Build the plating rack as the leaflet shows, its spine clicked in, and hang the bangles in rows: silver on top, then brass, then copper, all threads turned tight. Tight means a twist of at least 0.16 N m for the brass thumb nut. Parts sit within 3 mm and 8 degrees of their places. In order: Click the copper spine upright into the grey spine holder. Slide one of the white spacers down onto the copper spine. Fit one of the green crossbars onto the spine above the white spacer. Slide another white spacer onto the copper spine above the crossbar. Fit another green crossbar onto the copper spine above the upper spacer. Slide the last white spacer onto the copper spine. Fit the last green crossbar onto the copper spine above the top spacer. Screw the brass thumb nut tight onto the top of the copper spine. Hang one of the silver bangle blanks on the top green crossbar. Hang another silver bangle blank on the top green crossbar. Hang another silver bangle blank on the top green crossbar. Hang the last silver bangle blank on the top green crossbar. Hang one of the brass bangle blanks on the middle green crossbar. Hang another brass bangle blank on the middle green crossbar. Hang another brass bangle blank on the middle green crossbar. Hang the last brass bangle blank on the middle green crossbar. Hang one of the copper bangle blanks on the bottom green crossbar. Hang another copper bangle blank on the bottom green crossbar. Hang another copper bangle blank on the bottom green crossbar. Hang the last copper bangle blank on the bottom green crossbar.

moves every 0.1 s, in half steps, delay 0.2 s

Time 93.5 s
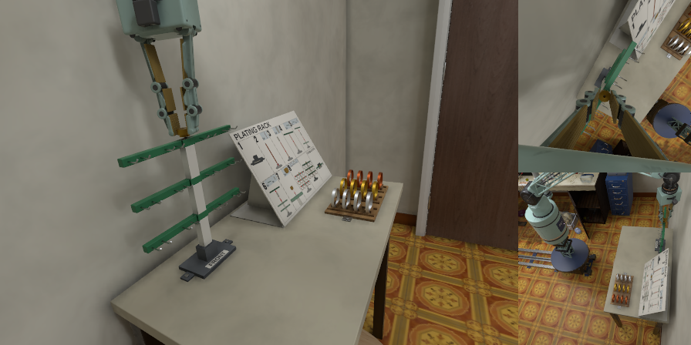C518 R459518392500600500595500469027e552406324

R499502502502580501500
R499502502500582500500
R500502500500582500500
R499502502500580500500
R500502500502580501500
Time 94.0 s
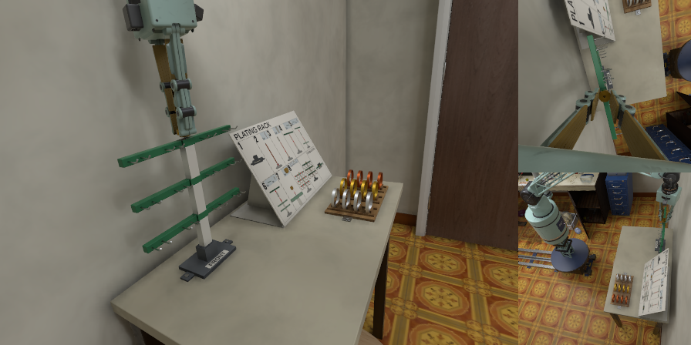C518 R459518392500600500547500412027e552406324

R499502502500580500500
R499502502500580500500
R499502502500568500500
R500502500502550501500
R499502502500530500500
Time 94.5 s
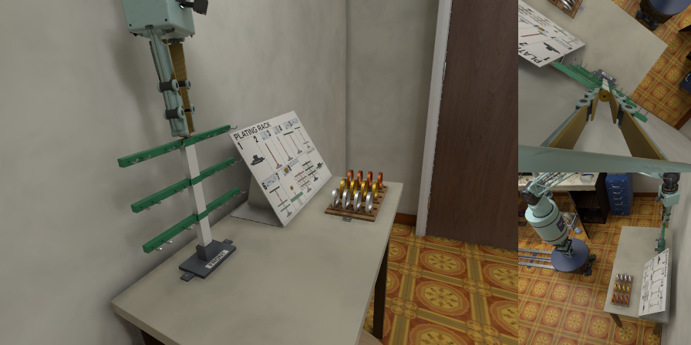C518 R459518392500600500470500405027e552407324

R499502502500514500500
hold
hold
R500502500500498500512
hold
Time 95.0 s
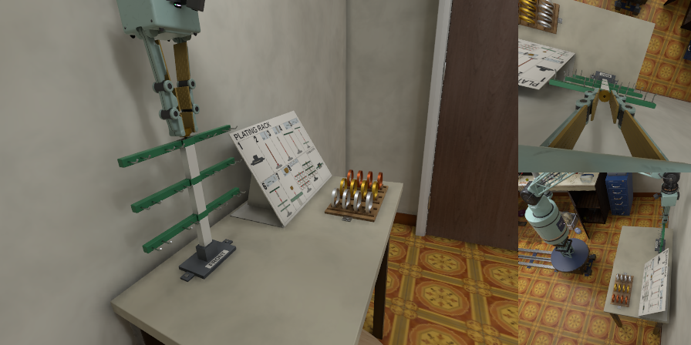C518 R459518392500600500456500410027e552407324

hold
hold
R500498500500496500500
R500498500500482500500
R500500500500466500500
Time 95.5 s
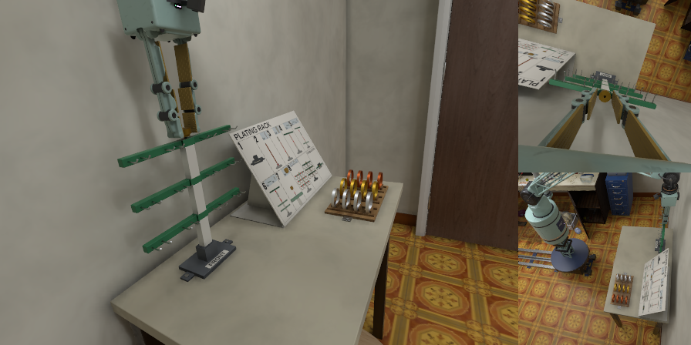C518 R459518392500600500458500409039e552407324

R500500500500444500500
R500500500500426500500
R500500500500418500500
R500500500500418500500
R500500500500418500500
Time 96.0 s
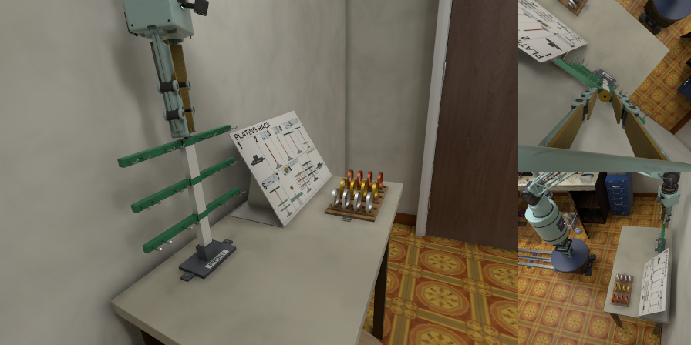C518 R459518392500600500511500401039e552407324

R500500500500418500500
R500500500500418500500
R500500500500418500500
R500500500500418500500
R500500500500418500500
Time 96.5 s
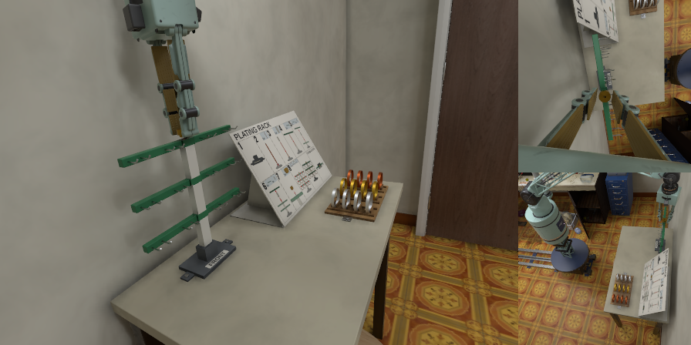C518 R459518392500600500578500437039e552406324

R500500500500418500500
R500500500500418500500
R500500500500418500500
R500500500500418500500
R500500500500420500500
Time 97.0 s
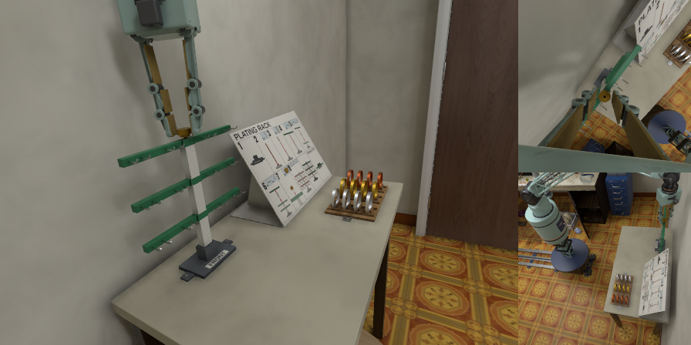C518 R459518392500600500600500509039e552406324

R500500500500420500500
R500502500500418500500
R500500500500418500500
R500500500500418500500
R500500500500418500500
